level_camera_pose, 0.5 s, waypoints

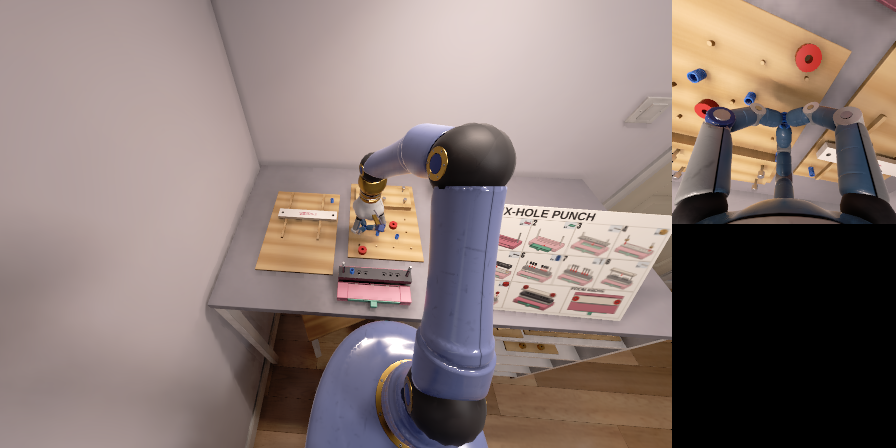R 94 655 499, 0 100 1, -97 -1 25, 7, tips 0 -11 132, 10 6 132, -10 6 132. Base. Head 5 52. Camera 704, 0 78 62, 100 0 0
R524664375500600501403499525007t500500500i500500500m500500500 B500500500 E500500

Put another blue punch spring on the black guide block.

R518655343500600500401500511000t500503498i495498497m505498497 E500499
